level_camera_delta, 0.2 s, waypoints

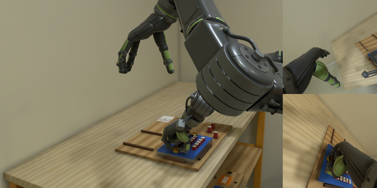R 96 476 934, 8 99 12, -77 -2 64, 10, tips 16 29 106, 17 64 109, 7 44 68, -9 40 60, -21 40 55. L 9 146 743, 0 100 0, 91 0 -41, 96, tips 15 12 123, 21 -106 124, 4 -106 125, -13 -107 122, -28 -104 102. Base. Camera 515, -1 27 96, 100 5 0

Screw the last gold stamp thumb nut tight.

R498501500504548506490t503511497i503486492m500500497r499501497l500501498 L499500500 B500500500
